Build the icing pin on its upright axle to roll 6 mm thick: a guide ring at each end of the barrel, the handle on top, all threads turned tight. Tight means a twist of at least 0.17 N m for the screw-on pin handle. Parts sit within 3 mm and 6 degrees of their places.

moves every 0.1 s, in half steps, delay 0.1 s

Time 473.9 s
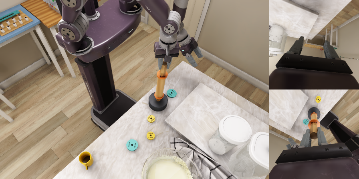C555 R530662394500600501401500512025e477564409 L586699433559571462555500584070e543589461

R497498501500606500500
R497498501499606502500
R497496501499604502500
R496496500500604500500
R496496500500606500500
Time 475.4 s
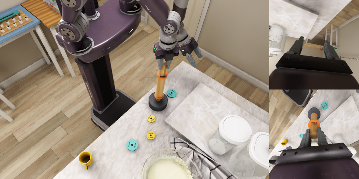C555 R530662394500600500600500509025e477564409 L586699433559571462555500584070e543589461

R497496501500578500500
R497496501500536500500
hold
hold
hold
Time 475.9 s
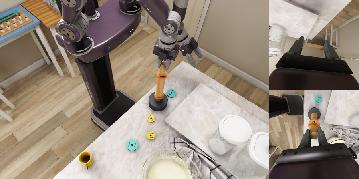C555 R530662394500600501590500456026e477564409 L586699433559571462555500584070e543589461

hold
hold
R497494501
hold
hold
R497494501500502500534
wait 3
R497498501
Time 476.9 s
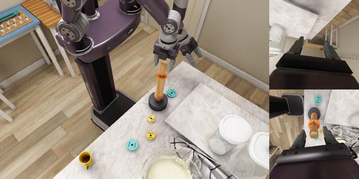C555 R530661394500600501589500455060e476563409 L586699433559571462555500584070e543589461

R497490501
R495478501
R486462503
R474454508
R455458513
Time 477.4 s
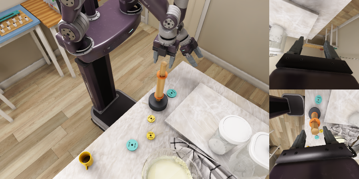C555 R528655395500600501589500455060e474561410 L586699433559571462555500584070e543589461

R436464517
R425474520
R425482520
R444488515
R466492510
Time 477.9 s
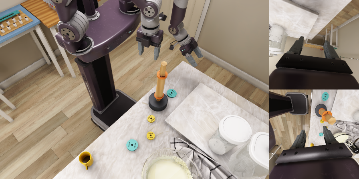C555 R510648400501600500589499455060e455552415 L585699433559571462555500584070e543589461

R482498506
R495500501499500502500
hold
hold
hold
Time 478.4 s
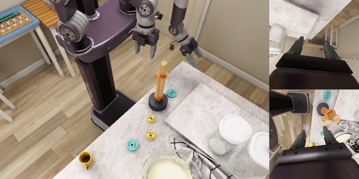C555 R508648400500600500589500455060e454552415 L586699433559571462555500584070e543589461

hold
hold
R497500501
hold
hold
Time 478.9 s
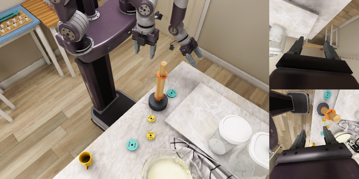C555 R508648400500600500589500455060e454552415 L586699433559571462555500584070e543589461

hold
hold
hold
hold
hold
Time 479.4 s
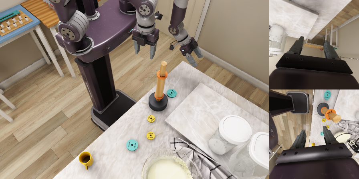C555 R508648400500600500589500455060e454552415 L586699433559571462555500584070e543589461

done
